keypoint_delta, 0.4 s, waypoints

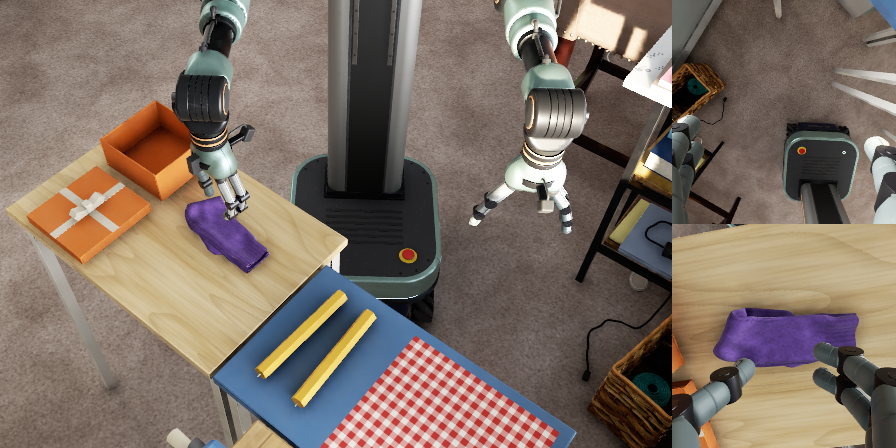R -194 979 849, 0 100 1, 71 1 -71, 46, tips 0 -32 145, 12 31 147, -12 31 147. L 312 936 772, 0 100 0, -100 0 3, 126, tips 0 75 145, 12 -74 147, -12 -74 147. Base. Camera 1078, 1 78 63, 100 -1 0

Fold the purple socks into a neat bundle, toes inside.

R500573498503501495498501503t500500500i500500500m500500500 L500500500 B500500500
